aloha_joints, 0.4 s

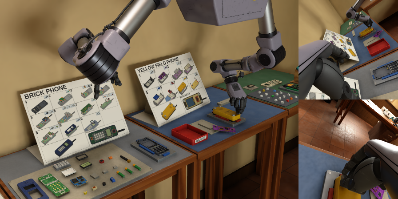R joints -12 15 86 27 -109 -162, 184 -369 57, 0 1 -100, -94 33 0, 5, tips 15 35 125, 21 57 126, 5 53 125, -12 43 56, -28 40 51. L joints -18 53 125 90 -68 -58, 320 281 293, 0 -17 -99, -18 97 -17, 96, tips 15 12 123, 26 -105 124, 5 -106 125, -16 -106 122, -40 -102 103. Torso joints 736. Base. Camera -834 987 767, 73 -58 -36, -63 -78 -3
[-0.309, 0.928, 2.180, 1.563, -1.192, -1.016, 1.00, 0.015, 0.012, 0.123, 0.026, -0.105, 0.124, 0.005, -0.106, 0.125, -0.016, -0.106, 0.122, -0.040, -0.102, 0.103, -0.202, 0.270, 1.493, 0.479, -1.906, -2.822, 0.05, 0.015, 0.035, 0.125, 0.021, 0.057, 0.126, 0.005, 0.053, 0.125, -0.012, 0.043, 0.056, -0.028, 0.040, 0.051, 0.736, 0.000, 0.000, 0.000]

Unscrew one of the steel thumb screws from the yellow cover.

[-0.309, 0.927, 2.180, 1.562, -1.193, -1.015, 1.00, 0.015, 0.012, 0.123, 0.026, -0.105, 0.124, 0.005, -0.106, 0.125, -0.016, -0.106, 0.122, -0.040, -0.102, 0.103, -0.224, 0.348, 1.507, 0.694, -1.840, -2.585, 0.00, 0.015, 0.034, 0.125, 0.021, 0.058, 0.126, 0.005, 0.054, 0.125, -0.012, 0.043, 0.055, -0.028, 0.040, 0.051, 0.736, 0.000, 0.000, 0.000]
